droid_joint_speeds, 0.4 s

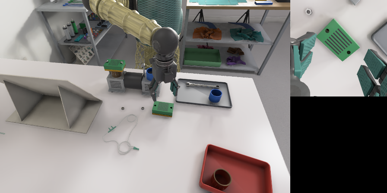R joints 109 7 69 63 115 83 27, 897 99 116, 1 0 -100, -41 91 0, 80. Torso joints 433. Base. Camera 1402 114 603, -69 -13 -71, -13 99 -5

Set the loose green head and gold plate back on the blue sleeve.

[-0.12, 0.02, 0.15, -0.01, -0.16, 0.08, -1.72, 0.29, 0.000, 0.000, 0.000, 0.000]
